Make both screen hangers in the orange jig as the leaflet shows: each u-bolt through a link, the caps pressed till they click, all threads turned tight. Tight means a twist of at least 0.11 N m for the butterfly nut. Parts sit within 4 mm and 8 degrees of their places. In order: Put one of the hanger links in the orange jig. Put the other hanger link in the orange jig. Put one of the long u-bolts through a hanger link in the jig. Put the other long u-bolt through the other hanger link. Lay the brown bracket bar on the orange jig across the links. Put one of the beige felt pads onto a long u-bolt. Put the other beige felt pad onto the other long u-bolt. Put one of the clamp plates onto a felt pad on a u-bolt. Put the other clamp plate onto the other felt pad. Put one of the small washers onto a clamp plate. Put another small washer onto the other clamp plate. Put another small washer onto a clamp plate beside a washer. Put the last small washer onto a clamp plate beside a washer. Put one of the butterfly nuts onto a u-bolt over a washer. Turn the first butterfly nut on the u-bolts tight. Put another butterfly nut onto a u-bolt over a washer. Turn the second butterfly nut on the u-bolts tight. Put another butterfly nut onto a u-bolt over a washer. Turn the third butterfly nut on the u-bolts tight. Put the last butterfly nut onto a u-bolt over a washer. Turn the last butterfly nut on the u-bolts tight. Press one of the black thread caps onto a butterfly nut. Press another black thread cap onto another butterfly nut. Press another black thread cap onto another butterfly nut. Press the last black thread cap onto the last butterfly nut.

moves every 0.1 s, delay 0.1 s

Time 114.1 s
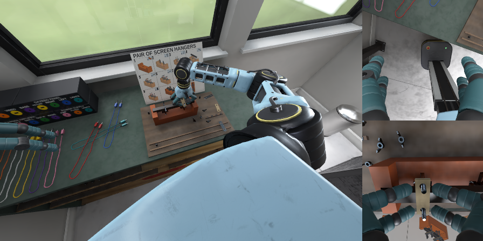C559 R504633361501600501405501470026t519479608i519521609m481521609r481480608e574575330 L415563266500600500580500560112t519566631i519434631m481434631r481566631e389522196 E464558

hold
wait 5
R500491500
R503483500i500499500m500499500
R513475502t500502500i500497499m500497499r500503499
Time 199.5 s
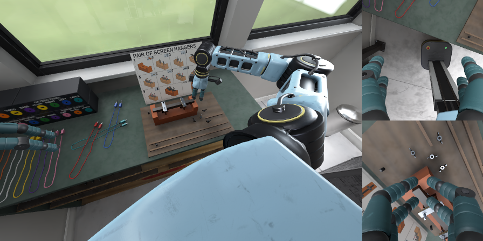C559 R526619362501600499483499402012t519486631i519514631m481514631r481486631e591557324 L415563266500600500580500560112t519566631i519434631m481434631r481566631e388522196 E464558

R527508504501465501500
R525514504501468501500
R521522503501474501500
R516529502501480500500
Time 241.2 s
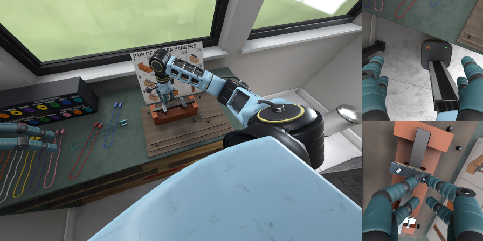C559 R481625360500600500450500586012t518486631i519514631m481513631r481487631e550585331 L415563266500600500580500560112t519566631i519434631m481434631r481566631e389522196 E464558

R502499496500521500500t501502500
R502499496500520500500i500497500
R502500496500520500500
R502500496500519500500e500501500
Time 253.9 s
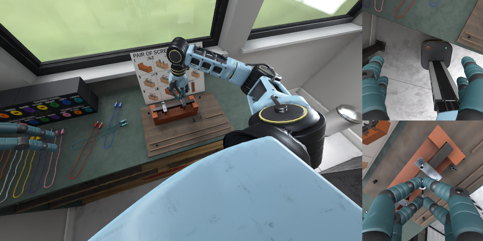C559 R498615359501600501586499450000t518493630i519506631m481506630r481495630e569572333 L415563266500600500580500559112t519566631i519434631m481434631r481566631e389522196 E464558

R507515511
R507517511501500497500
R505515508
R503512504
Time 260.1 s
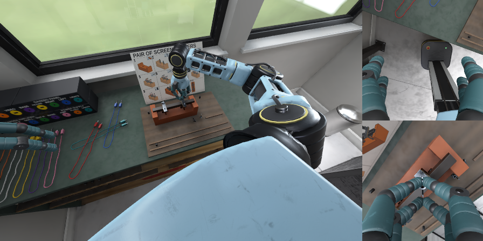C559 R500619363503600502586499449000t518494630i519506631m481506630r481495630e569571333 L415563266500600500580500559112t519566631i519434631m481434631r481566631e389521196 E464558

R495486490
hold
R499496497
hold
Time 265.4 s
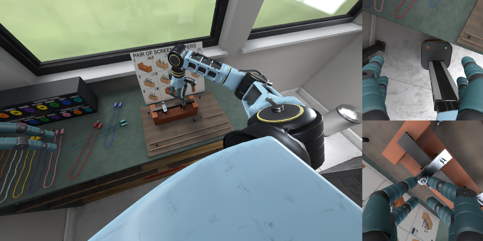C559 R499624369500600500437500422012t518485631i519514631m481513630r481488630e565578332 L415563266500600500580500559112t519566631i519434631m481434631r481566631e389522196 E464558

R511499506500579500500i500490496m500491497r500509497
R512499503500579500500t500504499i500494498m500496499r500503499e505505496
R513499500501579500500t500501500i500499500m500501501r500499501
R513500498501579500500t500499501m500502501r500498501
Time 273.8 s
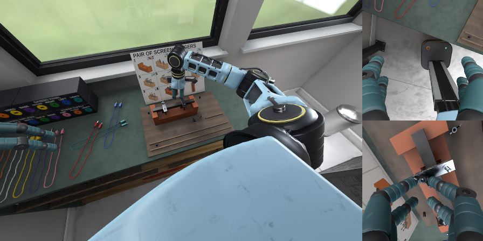C559 R498624367500600500478500402014t519485631i519516631m481515631r481485631e566576333 L415563266500600500580500560112t519566631i519434631m481434631r481566631e389522196 E464558

R509499509500584500500
R511500507500584500500
R512500504500584500500
R513500501501584500500t500499500e507504496
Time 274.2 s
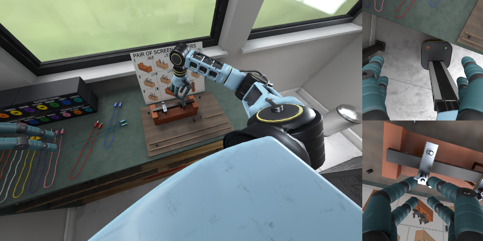C559 R501625371500600500406500466014t519485631i519515631m481515631r481485631e566579331 L415563266500600500580500560112t519566631i519434631m481434631r481566631e389522196 E464558

R513499499501583500500i500499500
R513499496501583500500
R512499493500583500500t500501500i500499500
R511499491500584500500
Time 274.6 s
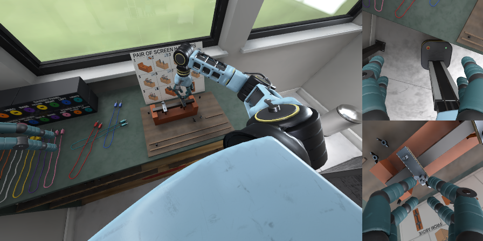C559 R505624370500600500414500552015t519484631i519515631m481515631r481485631e569580330 L415563266500600500580500560112t519566631i519434631m481434631r481566631e389521196 E464558

R509499489500580500500
R506498491500559500500
R503497495500531500500
R499495501500491500500i500499500
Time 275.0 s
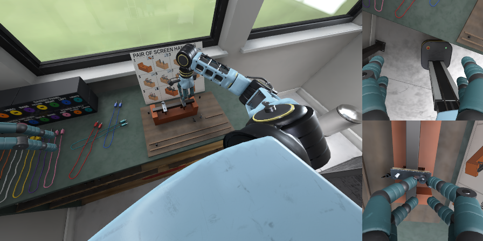C559 R507624368500600500467500595015t518484631i519515631m481515631r481485631e570583328 L415563266500600500580500560112t519566631i519434631m481434631r481566631e389521196 E464558

R496493505500456500500
R493492507500433500500t500501500
R491491508500422500500
R490492506500418500500i500501500
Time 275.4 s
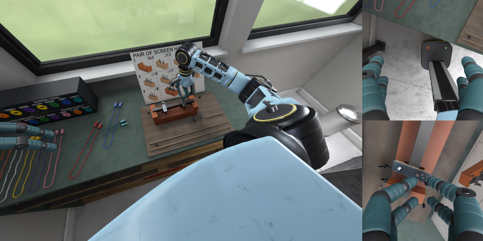C559 R505622369500600500430500572013t519485631i519514631m481515631r481485631e569581329 L415563266500600500580500560112t519566631i519434631m481434631r481566631e389521196 E464558

R489493504500417500500
R488496501500417500500
R488497498500417500500
R488499495500416500500
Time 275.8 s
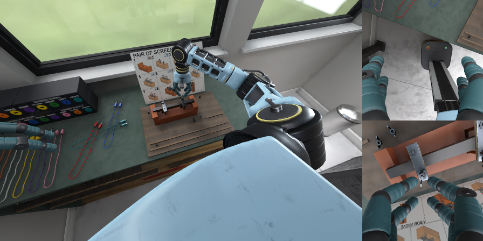C559 R501621371500600500402500481014t519485631i519515631m481515631r481485631e566577332 L415563266500600500580500559112t519566631i519434631m481434631r481566631e389521196 E464558

R489499492500416500500
R491499490500416500500
R493499488500416500500
R496500487500417500500
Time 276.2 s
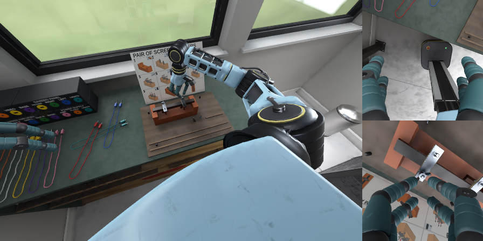C559 R498620369500600500444500417014t519485631i519515631m481515631r481485631e565576333 L415563266500600500580500560112t519566631i519434631m481434631r481566631e389521196 E464558

R499502486500417500500
R502508486500417500500
R504513487499420500500
R504512490499441500500
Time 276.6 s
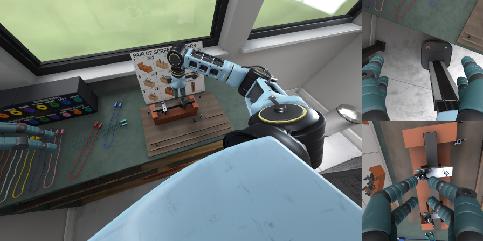C559 R498622364500600500540500408014t519485631i519515631m481515631r481485631e568574333 L415563266500600500580500560112t519566631i519434631m481434631r481566631e389521196 E464558

R503508494500465500500
hold
hold
hold
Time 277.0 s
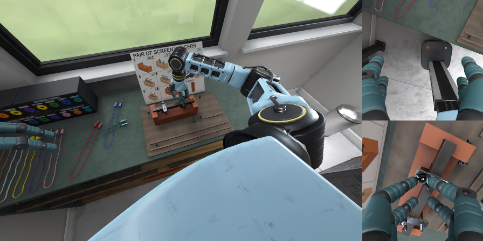C559 R499625363500600500565500424014t519485631i519515631m481515631r481485631e569574333 L415563266500600500580500560112t519566631i519434631m481434631r481566631e389521196 E464558

hold
R499499502500525500500
R497499506500550500500
R497499510500571500500
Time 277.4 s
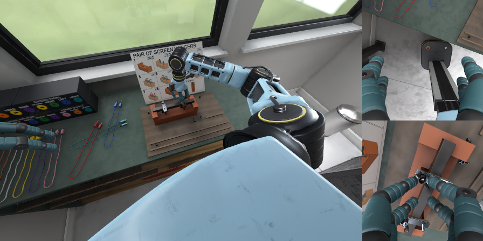C559 R498624364500600500550500413014t519485631i519515631m481515631r481485631e568574333 L415563266500600500580500560112t519566631i519434631m481434631r481566631e389521196 E464558

R498499512500579500500
R501499512500582500500e492505500
R503499511500583500500e494504500
R506499510501583500500i500499500
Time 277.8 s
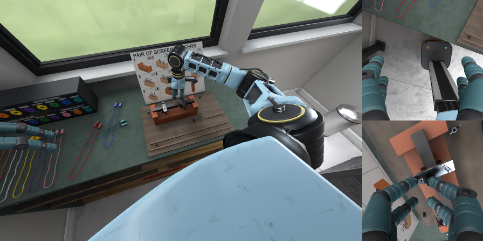C559 R498625368500600500467500405015t518485631i519516631m481515631r481485631e566576332 L415563266500600500580500559112t519566631i519434631m481434631r481566631e389522196 E464558

R508499509501584500500
R511500507501584500500t500500499
R512500505500584500500
R513499501500584500500i500499500
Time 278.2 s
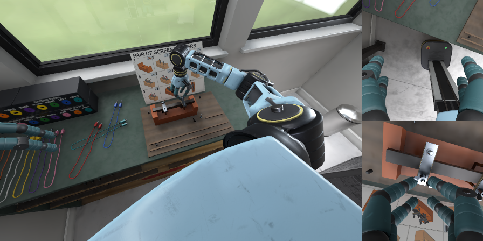C559 R501625371500600500406500466015t518485631i519516631m481515631r481485631e566578331 L415563266500600500580500560112t519566631i519434631m481434631r481566631e389522196 E464558

R513499499500583500500
R513499496501583500500i500499500
R512499493501583500500
R510499491500584500500
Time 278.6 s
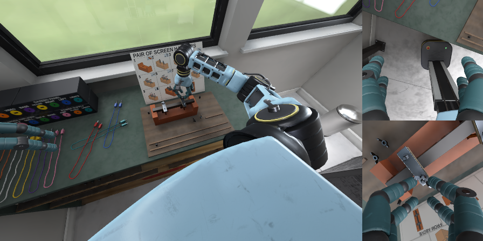C559 R505625370500600500414500552015t518484631i519515631m481515631r481485631e569581329 L415563266500600500580500560112t519566631i519434631m481434631r481566631e389522196 E464558

R509499489500580500500t501501500
R506498491500559500500
R503497495500531500500
R499495501500491500500
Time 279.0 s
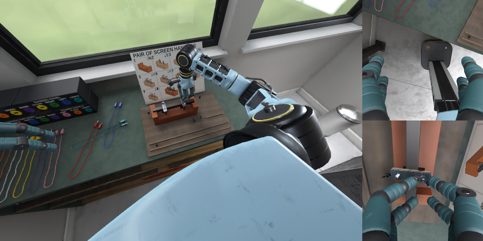C559 R507624368500600500468500595015t519485631i519515631m481515631r481485631e570584327 L415563266500600500580500560112t519566631i519434631m481434631r481566631e389522196 E464558

R496493505500456500500t500501500
R493492508500433500500
R492492507500422500500
R490492506500418500500
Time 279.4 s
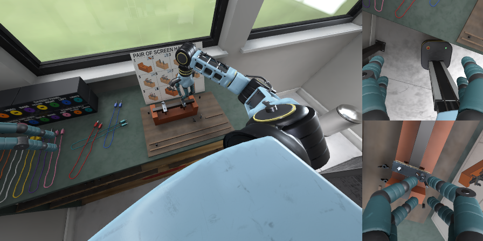C559 R505623369500600500430500572013t519485631i519515631m481515631r481485631e569582329 L415563266500600500580500560112t519566631i519434631m481434631r481566631e389522196 E464558

R489493503500417500500t500499500
R488495501500417500500
R487497498500417500500
R488499495500416500500
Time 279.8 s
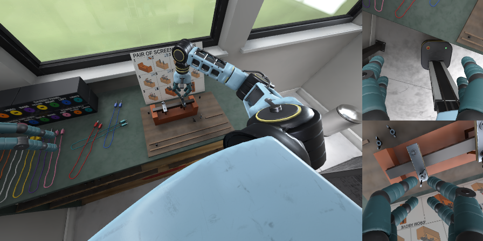C559 R501621371500600500402500481014t519485631i519515631m481515631r481485631e566578332 L415563266500600500580500559112t519566631i519434631m481434631r481566631e389522196 E464558

R489499492500416500500
R491499490500416500500
R493499488500416500500
R496500487500417500500
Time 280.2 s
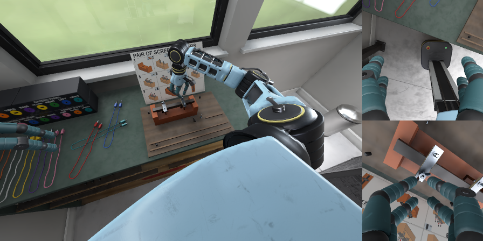C559 R498621368500600500454500411014t519485631i519515631m481515631r481485631e565576333 L415563266500600500580500559112t519566631i519434631m481434631r481566631e389522196 E464558

R499502486500417500500
R503508486500417500500
R504513487500420500500
R505512490500441500500
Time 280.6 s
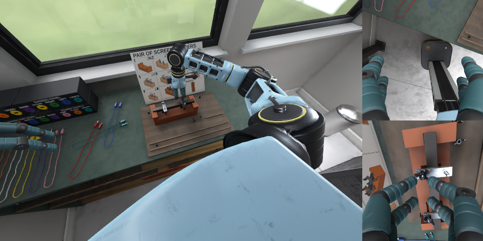C559 R498623364500600500540500408014t519485631i519515631m481515631r481485631e568574333 L415563266500600500580500560112t519566631i519434631m481434631r481566631e389522196 E464558

R503508494500465500500
hold
hold
hold
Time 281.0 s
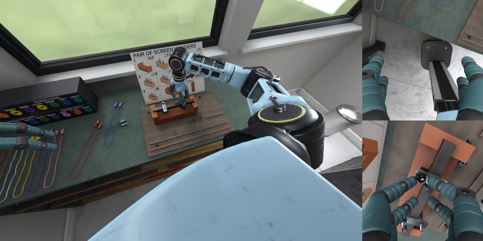C559 R499625363500600500565500424014t519485631i519515631m481515631r481485631e569574332 L415563266500600500580500560112t519566631i519434631m481434631r481566631e389522196 E464558

hold
R498499503500525500500
R497499506500550500500
R496499510500571500500e489505502
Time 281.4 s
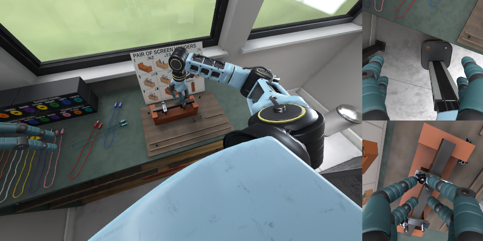C559 R498625364500600500550500413014t519485631i519515631m481515631r481485631e568575332 L415563266500600500580500559112t519566631i519434631m481434631r481566631e389522196 E464558

R498499511500579500500
R501499512500582500500
R503499511500583500500t499501500i500501500
R506500510501583500500
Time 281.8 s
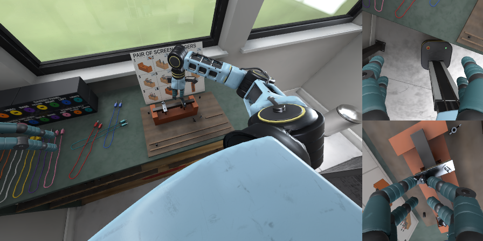C559 R498625368500600500467500405015t519484631i519515631m481515631r481485631e566576332 L415563266500600500580500559112t519566631i519434631m481434631r481566631e389522196 E464558

R508499509501584500500
R511500507501584500500i500499499
R512499505500584500500
R513499502500584500500
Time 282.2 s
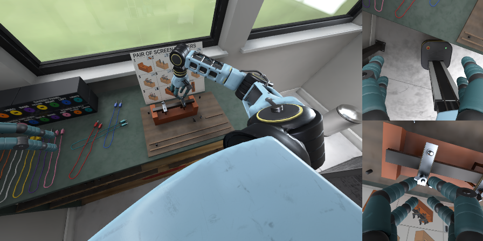C559 R501625370500600500406500466015t518485631i519516631m481515631r481485631e566579331 L415563266500600500580500559112t519566631i519434631m481434631r481566631e389522196 E464558

R513499499500583500500t501501500
R513499496501583500500
R512499493501583500500i500499500e509506493
R511499491501584500500
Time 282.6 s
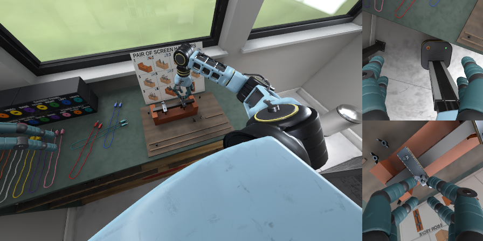C559 R505625370500600500414500552015t519485631i519516631m481515631r481485631e568581329 L415563266500600500580500560112t519566631i519434631m481434631r481566631e389522196 E464558

R509499489500580500500
R506498491500559500500
R503497495500531500500
R499495501500491500500i500498500
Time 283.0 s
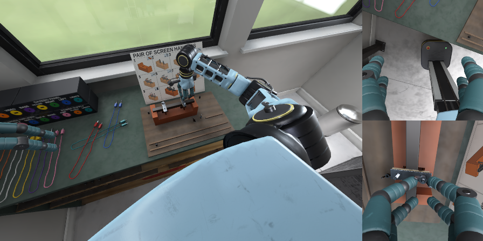C559 R507625368500600500467500595015t519485631i519516631m481515631r481485631e570583327 L415563266500600500580500560112t519566631i519434631m481434631r481566631e388522196 E464558

R496493505500457500500
R493492508500433500500
R492492507500422500500i500500499
R490492506500418500500i500501500
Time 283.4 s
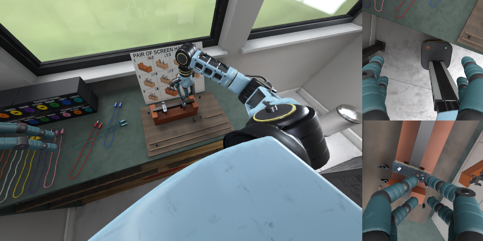C559 R505623370500600500423500564012t519485631i519514631m481515631r481485631e569581329 L415563266500600500580500560112t519566631i519434631m481434631r481566631e389522196 E464558

R489493504500417500500
R488495501500416500500t500499500
R487497498500416500500
R488499494500416500500
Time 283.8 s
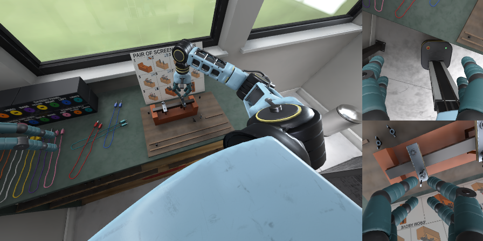C559 R501621371500600500402500480014t519485631i519515631m481515631r481485631e566578332 L415563266500600500580500559112t519566631i519434631m481434631r481566631e389522196 E464558

R489499492500417500500
R491500490500417500500
R494499488500417500500
R496500487500416500500
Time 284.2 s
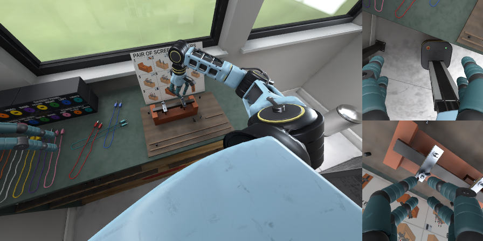C559 R498621368500600500454500411014t519485631i519515631m481515631r481485631e565576333 L415563266500600500580500559112t519566631i519434631m481434631r481566631e389522196 E464558

R499502486500416500500
R502508486500416500500
R504513487500420500500
R504512490500441500500
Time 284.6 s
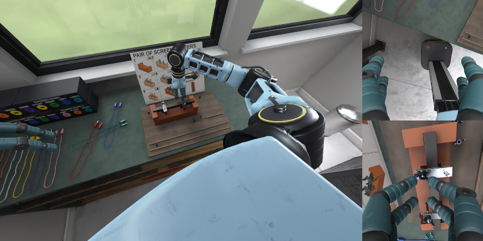C559 R498622365500600500530500405014t519485631i519515631m481515631r481485631e567575333 L415563266500600500580500560112t519566631i519434631m481434631r481566631e389522196 E464558

hold
R502503497500485500500
hold
hold
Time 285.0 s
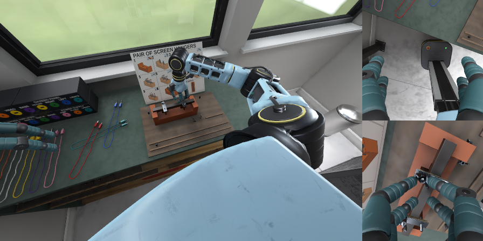C559 R499625363500600500565500424014t519485631i519515631m481515631r481485631e569574332 L415563266500600500580500560112t519566631i519434631m481434631r481566631e389522196 E464558

hold
hold
R498499503500525500500
R497499507500550500500
R496499510500571500500
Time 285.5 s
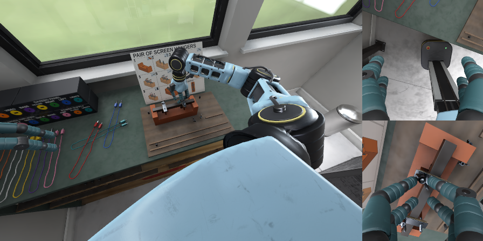C559 R499625363500600500563500422014t519485631i519515631m481515631r481485631e569574332 L415563266500600500580500559112t519566631i519434631m481434631r481566631e389522196 E464558

R498499511500579500500
R501500511500582500500
R503500511501583500500t500501500e494505500
R506499510501584500500
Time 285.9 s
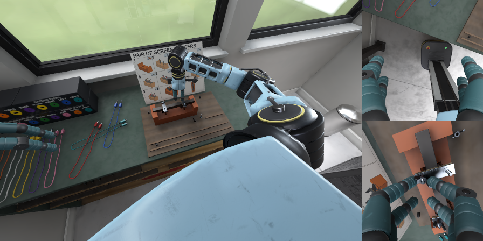C559 R498625367500600500478500402015t519484631i519515631m481515631r481485631e566577332 L415563266500600500580500559112t519566631i519434631m481434631r481566631e389522196 E464558

R509499509501584500500
R511499507500584500500
R512500505500584500500
R513500502500584500500
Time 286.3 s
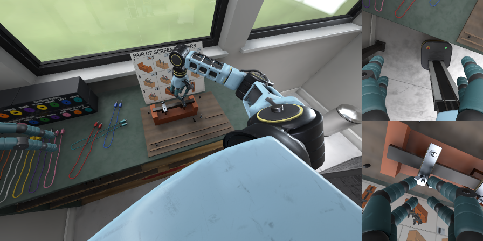C559 R500625370500600500416500446015t519485631i519515631m481515631r481485631e566578332 L415563266500600500580500560112t519566631i519434631m481434631r481566631e389522196 E464558

R513499499500584500500
R513499496501583500500t499501499
R512499493500583500500
R510499491500584500500
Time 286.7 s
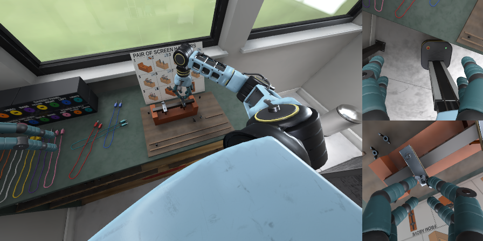C559 R504625370500600500405500532015t519485631i519515631m481515631r481485631e568580330 L415563266500600500580500560112t519566631i519434631m481434631r481566631e389522196 E464558

R508499490500580500500
R506497491500559500500t501501500i500499500
R503495495500531500500
R500493500500490500500
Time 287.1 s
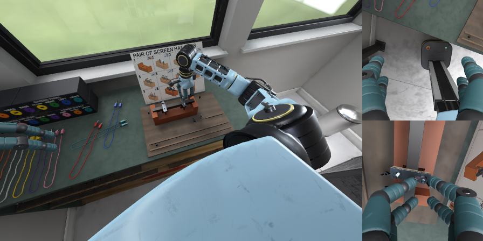C559 R507625368500600500465500594015t518485631i519516631m481515631r481485631e570584327 L415563266500600500580500560112t519566631i519434631m481434631r481566631e389522196 E464558

R496492505500456500500
R494491508500433500500
R491491508500422500500
R490492506500419500500
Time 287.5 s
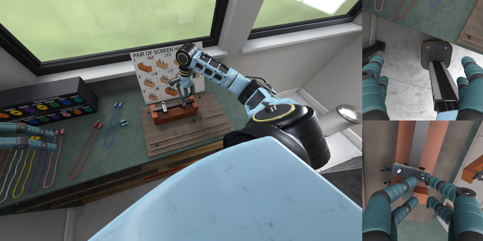C559 R505622369500600500430500572013t519485631i519515631m481515631r481485631e568581329 L415563266500600500580500560112t519566631i519434631m481434631r481566631e389522196 E464558

R488494503500417500500t500499500
R488496500500417500500
R487497497500416500500
R488498495500416500500
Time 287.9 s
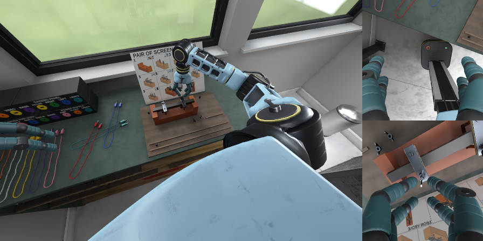C559 R502621371500600500400500492014t519485631i519515631m481515631r481485631e566578332 L415563266500600500580500559112t519566631i519434631m481434631r481566631e389521196 E464558

R489499493500416500500
R491499490500416500500
R494499488500417500500
R497500487500417500500
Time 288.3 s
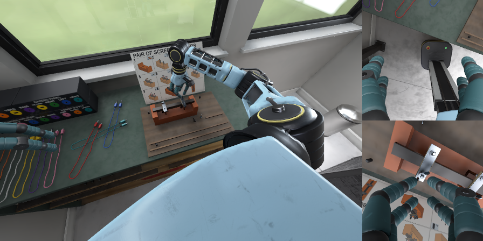C559 R498621369501600500444500417014t519485631i519515631m481515631r481485631e565576333 L415563266500600500580500559112t519566631i519434631m481434631r481566631e389522196 E464558

R499502486500417500500
R502508486499416500500
R504513487499420500500
R504512490499441500500
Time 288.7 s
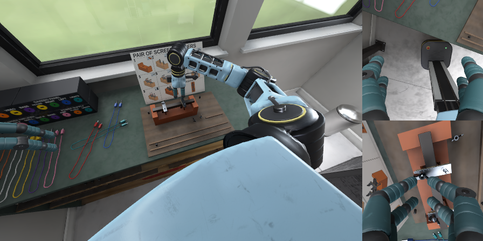C559 R498621365501600500519500402014t519485631i519515631m481515631r481485631e567575333 L415563266500600500580500560112t519566631i519434631m481434631r481566631e389522196 E464558

hold
R502503497500485500500
hold
hold
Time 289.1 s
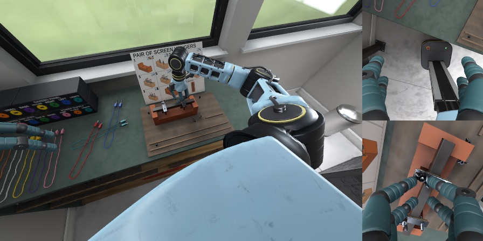C559 R499624363501600500564499423014t519485631i519515631m481515631r481485631e568574332 L415563266500600500580500560112t519566631i519434631m481434631r481566631e389522196 E464558

hold
hold
R498499503500525500500i500499500m500499500
R497499507500550500500t500503499i500493498m500494498r500506498
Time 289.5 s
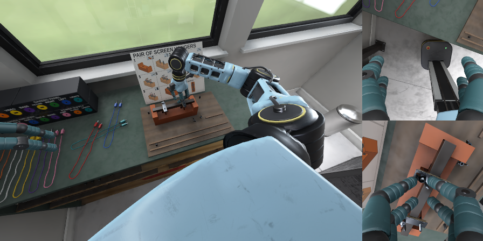C559 R499624363501600500562500422014t519485631i519515631m481515631r481485631e568574332 L415563266500600500580500559112t519566631i519434631m481434631r481566631e389522196 E464558

R496500510501571500500t500502500i500498500m500498500r500502500e491504501
R498500511501579500500t500504499i500493498m500493498r500507498
R501499512501582500500t500508497i500487494m500488495r500512495
R503499511501583501500t500511495i500483491m500484492r500516492
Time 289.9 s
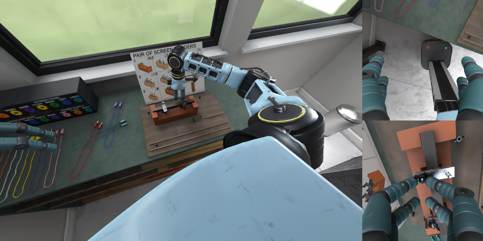C559 R498625367501600500489500401007t519487630i519511630m481509629r481491629e566576333 L415563266500600500580500560112t519566631i519434631m481434631r481566631e389522196 E464558

R506499510501584501500t500508497i500487494m500490495r500510495
R508499509500584500500t500502500i500497499m500497499r500503499
R511501507500584500500t500496502i500506504m500503502r500497502
R513501505500584500500r500497502
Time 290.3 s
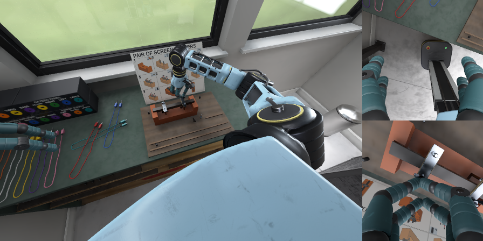C559 R499624370500600500422500437000t518492629i519502626m481506628r481494628e566578332 L415563266500600500580500560112t519566631i519434631m481434631r481566631e389522196 E464558

R513502501500583500500
R514502499500583500500t500498501i500508503m500503501r500497501
R513502495500583500500t500498501i500509503m500504501r500496501
R513502493501584500500r500497501
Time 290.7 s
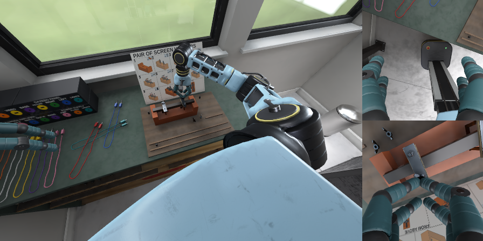C559 R504624371500600500405500532001t518489630i519506628m481510630r481490630e567581330 L415563266500600500580500560112t519566631i519434631m481434631r481566631e389522196 E464558

R511502490501584500500i500505503m500501501
R509501489501580499500t501501500i500501502m500498500r500501500
R506500491500559500500t501502500i500498501m500495499r500504499
R503499495500531500500m500496498
